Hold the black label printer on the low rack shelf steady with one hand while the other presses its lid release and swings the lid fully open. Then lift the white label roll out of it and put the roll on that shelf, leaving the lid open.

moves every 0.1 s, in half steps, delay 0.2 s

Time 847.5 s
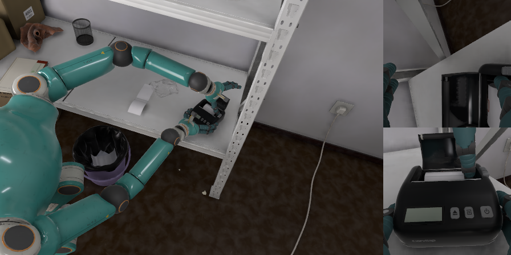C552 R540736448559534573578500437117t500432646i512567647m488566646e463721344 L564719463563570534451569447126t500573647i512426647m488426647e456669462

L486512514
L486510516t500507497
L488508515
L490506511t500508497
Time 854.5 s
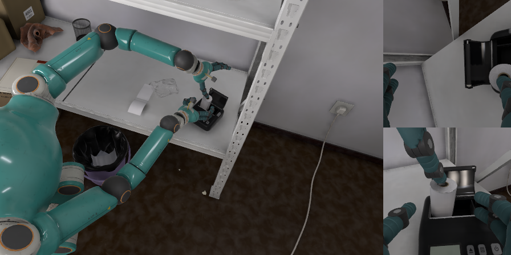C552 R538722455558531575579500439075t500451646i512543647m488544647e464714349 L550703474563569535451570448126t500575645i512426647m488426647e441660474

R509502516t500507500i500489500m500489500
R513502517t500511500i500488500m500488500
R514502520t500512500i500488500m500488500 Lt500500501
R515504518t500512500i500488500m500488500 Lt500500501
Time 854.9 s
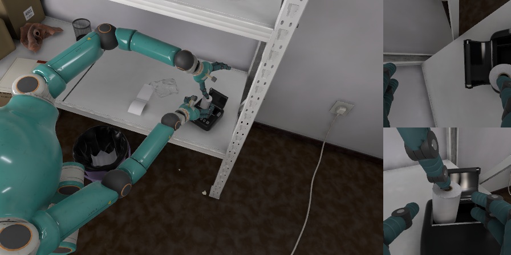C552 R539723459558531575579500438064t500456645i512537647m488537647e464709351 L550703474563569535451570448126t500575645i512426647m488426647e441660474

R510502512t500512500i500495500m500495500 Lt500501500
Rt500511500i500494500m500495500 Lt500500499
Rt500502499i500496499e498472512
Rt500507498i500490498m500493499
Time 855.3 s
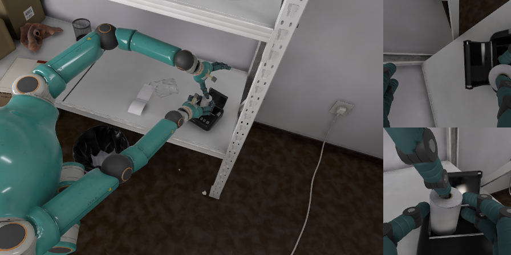C552 R541723462558531575579500439039t500470646i512527647m488526647e465694357 L550703474563569535451570448126t500574647i512426647m488426647e441660474

Rt500512496i500486496m500489497 Lt500502499
Rt500514496i500485496m500489497
hold
hold
hold
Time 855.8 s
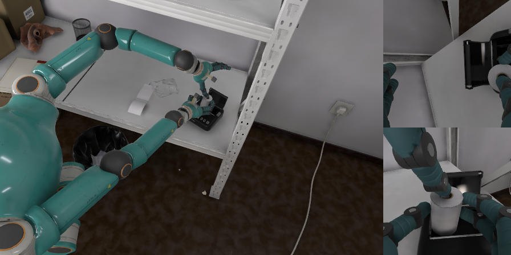C552 R541723462558531575579500439037t500470645i512526647m488523646e465690358 L550703474563569535451570448126t500575645i512426647m488426647e441660474

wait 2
L500496500501500498500
L498488499501500496500
L496476499505500493500
L492466497505500491500t500499500
R502496501e500512494 L484456496507500488500
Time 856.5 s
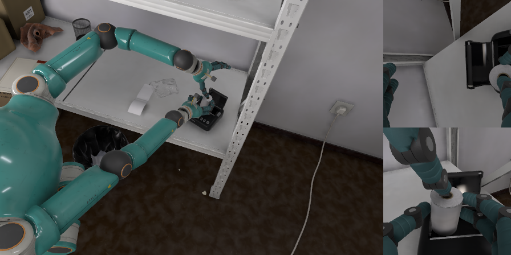C552 R541723462558531575579500439037t500470645i512526647m488523646e465690358 L550702474565568535453572449126t500576645i512426647m488426647e441660474

R502490501e503520491 L478452496508500484500
R502482501e504522489 L474450497509500482500
R498474499e504524489 L472452496509500482500
R498470499e502520488 L477464498507500486500
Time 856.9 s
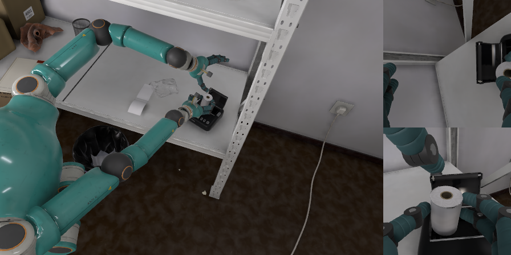C552 R542722462558531575579500438037t500470645i512526647m488523646e466693357 L546692473571559539460579453126t500575645i512426647m488426647e436658477

R499470497e505514491 L485476499506500489500
R499478497 L494488500
R500484500
R500492500
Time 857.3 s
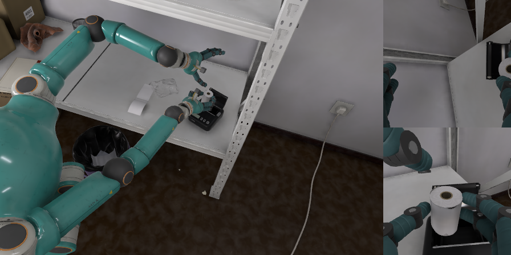C552 R541716462558531575579500439037t500470645i512526647m488523646e466697355 L542685473576550541468585457126t500575645i512426647m488426647e430657480

L500502500
hold
hold
R487500500
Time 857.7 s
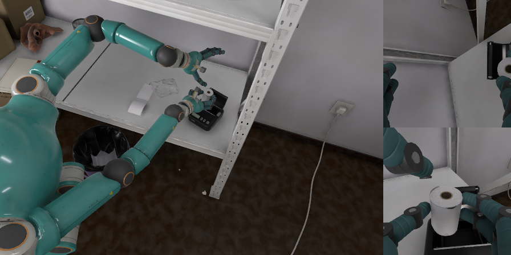C552 R541714462558531575579500439037t500470645i512526647m488523646e467697355 L542685473576550541468585457126t500575645i512426647m488426647e430657480

R470500500500496500500
R447502500500492500500
R429504496500490500500e484574475
R416506497500490500500e483570470
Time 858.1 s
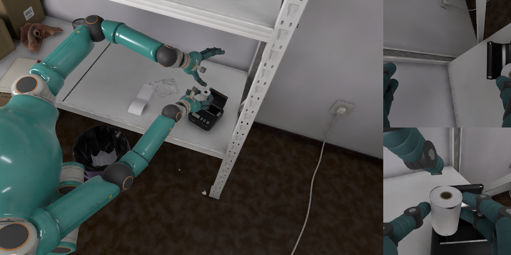C552 R537714462557531576580500440037t500470645i512526647m488523646e466702354 L542685473576550541468585457126t500575645i512426647m488426647e430657480

R416512497500490500500e482560474
R422522497500490500500e484552475
R435536498500492500500e485544476
R449546499500494500500e483538481
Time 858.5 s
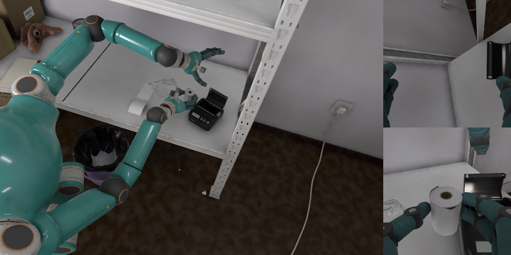C552 R519716461551531580584500446037t500470645i512526647m488523646e462717348 L542685473576550541468585457126t500575645i512426647m488426647e430657480

R462548499502494501500
R477540500
R489532500500498500500
R496524501
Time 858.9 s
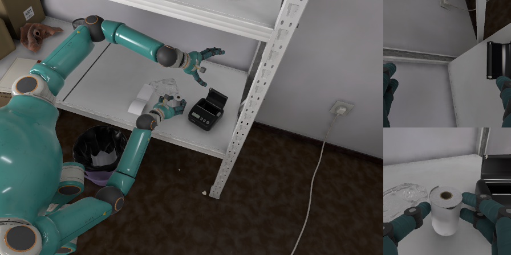C552 R509726461548531582586500450037t500470645i512526647m488523646e458725344 L542685473576550541468585457126t500575645i512426647m488426647e430657480

R498522499
R500516500
R500510500
hold
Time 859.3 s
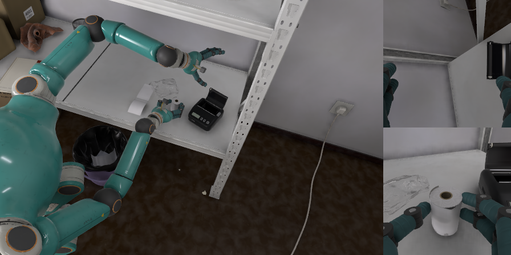C552 R508731461548531582587500450037t500470645i512526647m488523646e456728344 L542685473576550541468585457126t500575645i512426647m488426647e430657480

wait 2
Ri500488497
Rt500508498i500494498m500497499
Rt500497500i500506500m500509500
Rt500489500i500514500m500517500
Rt500487500i500516500m500518500
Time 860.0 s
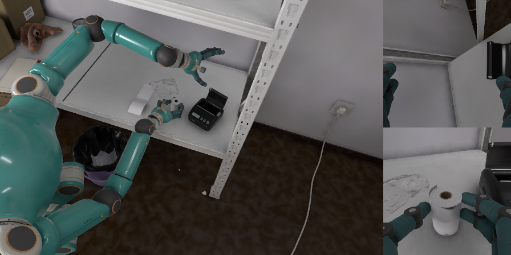C552 R508731461548530582587500450037t500470645i512526647m488523646e455728343 L542685473576550541468585457126t500575645i512426647m488426647e430657480

Rt500490500i500512500m500512500
hold
Ri500502500
hold
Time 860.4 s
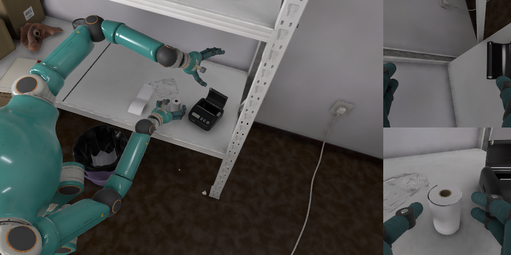C552 R508732461548531582587500450063t500459645i512539647m488540647e455728343 L542685473576550541468585457126t500575645i512426647m488426647e430657480

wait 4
R499500497
R498498495
R493494489
R488488481
R484484473
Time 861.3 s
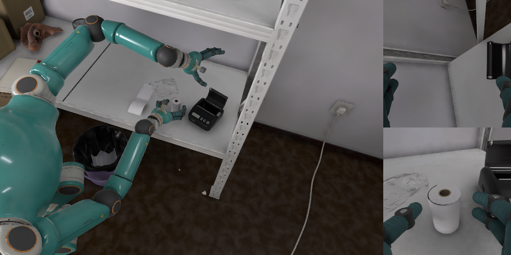C552 R508731460548531582587500450066t500458645i512541647m488541646e455729343 L542685473576550541468585457126t500575645i512426647m488426647e430657480

R482478468
R483468470e504514478
R484458473
R487450476
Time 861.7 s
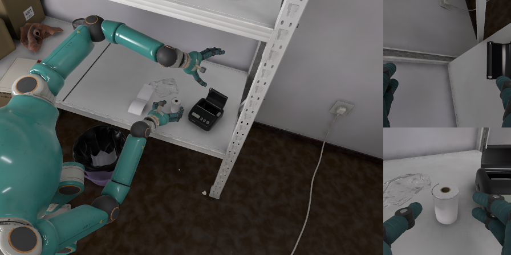C552 R505727454548531582587500450066t500458645i512541647m488541646e454733339 L542685473576550541468585457126t500575645i512426647m488426647e430657480

R488450481
R492458487
R495472492
R497486497
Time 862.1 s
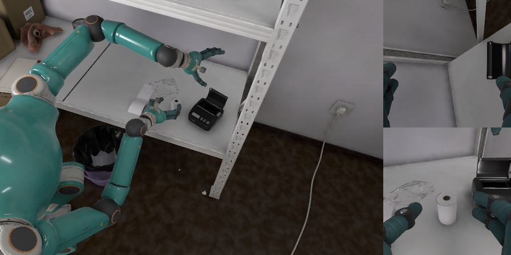C552 R502717449548531582587500450066t500458645i512541647m488541646e455734337 L542685473576550541468585457126t500575645i512426647m488426647e430657480

hold
hold
hold
R500500500
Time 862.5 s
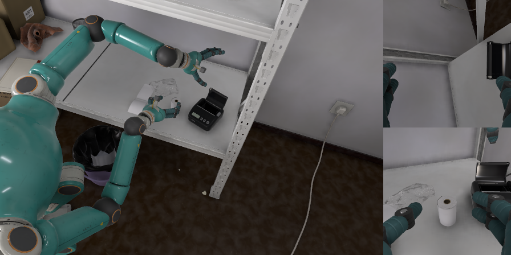C552 R501714448548531582587500450066t500458645i512541647m488541646e456733337 L542685473576550541468585457126t500575645i512426647m488426647e430657480

hold
hold
hold
hold
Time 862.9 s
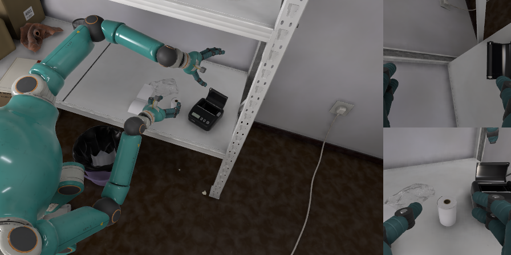C552 R501714448548531582587500450066t500458645i512541647m488541646e456733337 L542685473576550541468585457126t500575645i512426647m488426647e430657480

hold
hold
hold
hold
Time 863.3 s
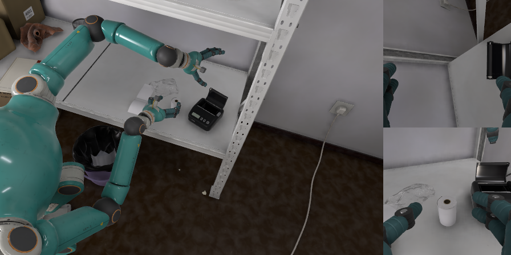C552 R501714448548531582587500450066t500458645i512541647m488541646e456733337 L542685473576550541468585457126t500575645i512426647m488426647e430657480

done
